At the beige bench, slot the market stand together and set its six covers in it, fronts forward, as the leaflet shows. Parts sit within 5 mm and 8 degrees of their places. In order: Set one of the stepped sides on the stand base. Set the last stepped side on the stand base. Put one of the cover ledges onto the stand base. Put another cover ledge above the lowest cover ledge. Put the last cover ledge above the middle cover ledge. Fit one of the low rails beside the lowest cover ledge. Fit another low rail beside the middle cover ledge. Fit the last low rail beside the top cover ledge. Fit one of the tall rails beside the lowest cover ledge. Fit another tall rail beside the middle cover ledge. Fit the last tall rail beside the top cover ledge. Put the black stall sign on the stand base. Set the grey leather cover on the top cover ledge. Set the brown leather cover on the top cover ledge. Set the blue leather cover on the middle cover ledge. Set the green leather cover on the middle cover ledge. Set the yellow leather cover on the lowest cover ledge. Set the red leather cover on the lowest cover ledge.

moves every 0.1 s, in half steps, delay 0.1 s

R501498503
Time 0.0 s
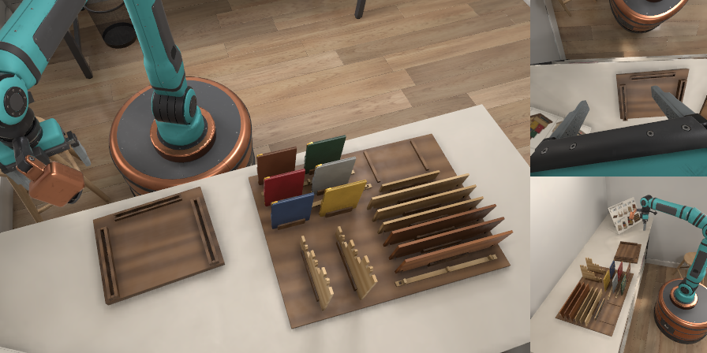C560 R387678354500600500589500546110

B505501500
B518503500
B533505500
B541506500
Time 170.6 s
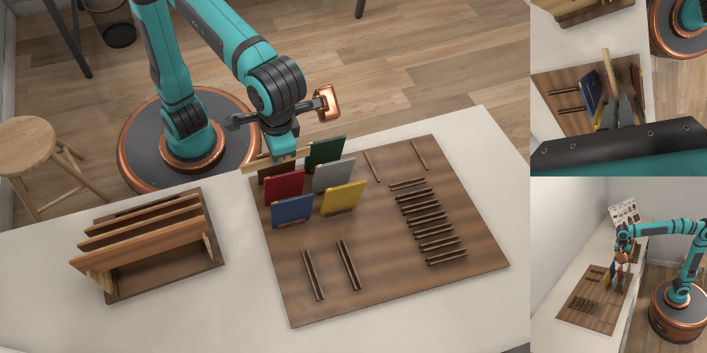C560 R495687365501600500471500596004

R352504487499498502500
R352506487499498502500
R352510487499498502500
R354516488
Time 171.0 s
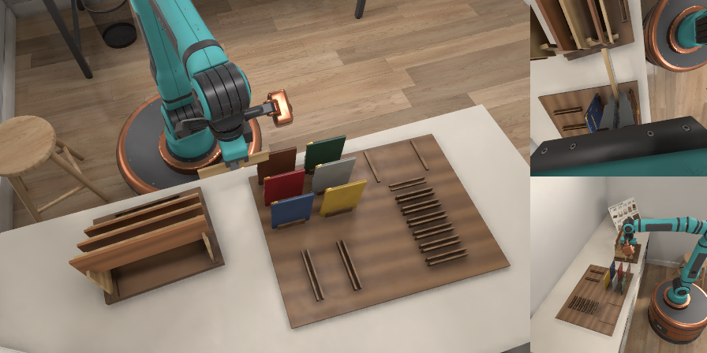C560 R475687363501600500470500595004

R354522488499498502500
R356530489
R357538490498498504500
R360548489498498504500
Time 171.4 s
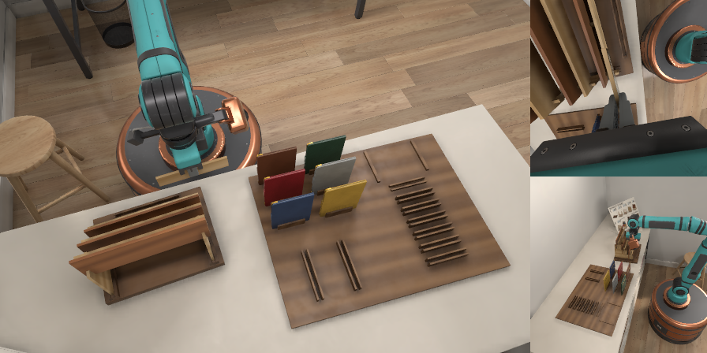C560 R452691361501600500469500595004

R368564490
R379578490499498502500
R398598491
R419610493
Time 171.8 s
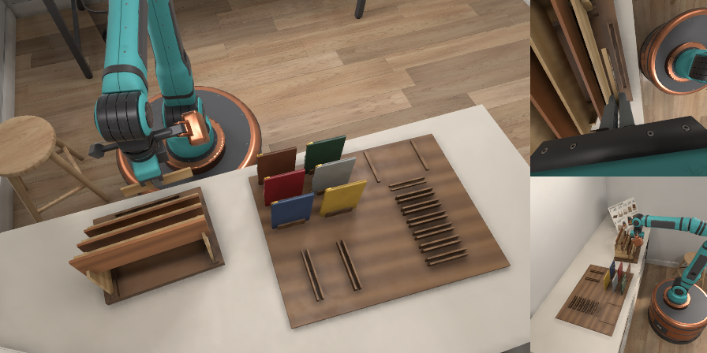C560 R429702359501600500467501595004

R446608495
R468592498
R487560499
R496530500
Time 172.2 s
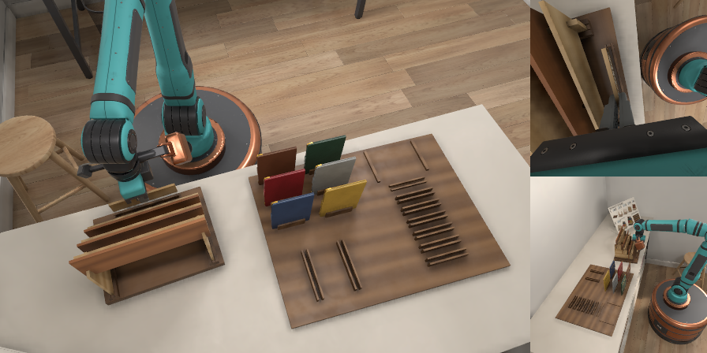C560 R420717358500600500467500594004

hold
hold
hold
hold
hold
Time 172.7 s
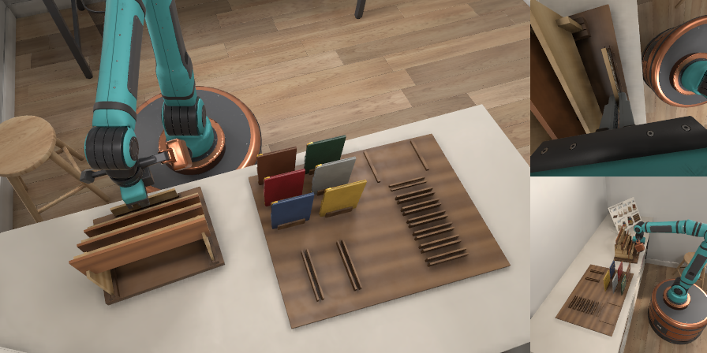C560 R420721358500600499467500594004

R501498503
R503500503
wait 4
R499500502
R499504502
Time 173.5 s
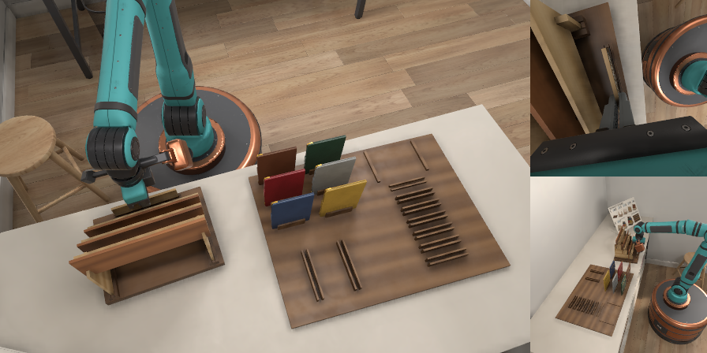C560 R420721358500600500467500594004

R499508502
R499512502
R499512502
R500514500
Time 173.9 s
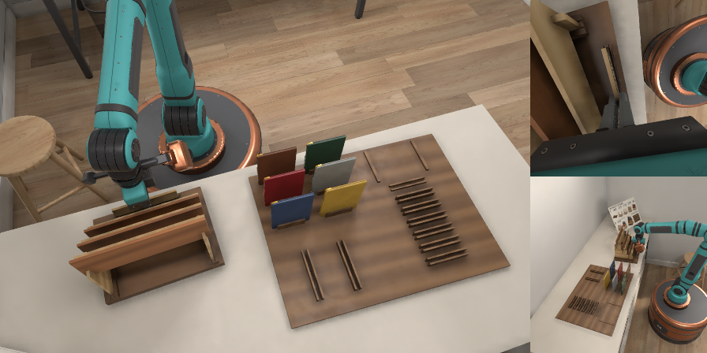C560 R420723358500600500467500594004

R500514500
hold
R501506503500500500500
hold
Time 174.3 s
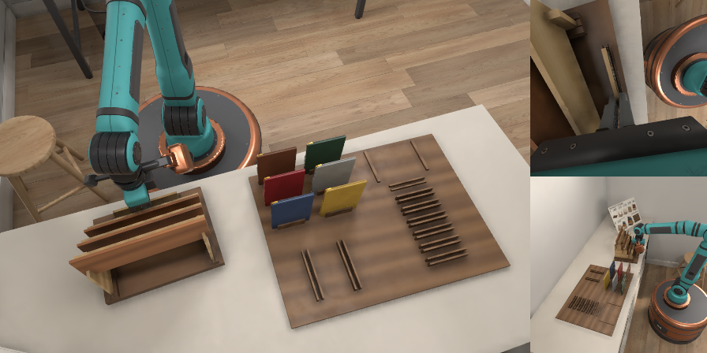C560 R420725358500600500467500595004

hold
hold
R499498502500500500521
hold
